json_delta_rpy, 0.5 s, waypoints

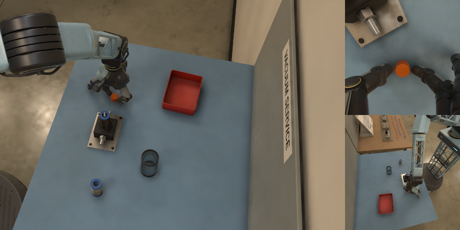R 706 243 845, 0 0 -100, -69 72 0, 36, tips 0 -31 176, 30 100 174, 0 28 179, -30 100 174. Camera 675 -633 2078, 16 52 -84, 98 -15 10

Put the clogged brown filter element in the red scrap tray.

{"arm": {"position": {"x": 0.2, "y": -0.9, "z": 11.8}, "rotation": {"roll": 0.4, "pitch": -1.0, "yaw": -1.5}, "grip": 0.35, "thumb": {"thumb_x": 0.0, "thumb_y": -8.7, "thumb_z": 0.0}, "index": {"index_x": 0.0, "index_y": 22.8, "index_z": -16.1}, "middle": {"middle_x": 0.0, "middle_y": 9.6, "middle_z": -0.8}, "ring": {"ring_x": 0.0, "ring_y": 23.2, "ring_z": -16.9}}}
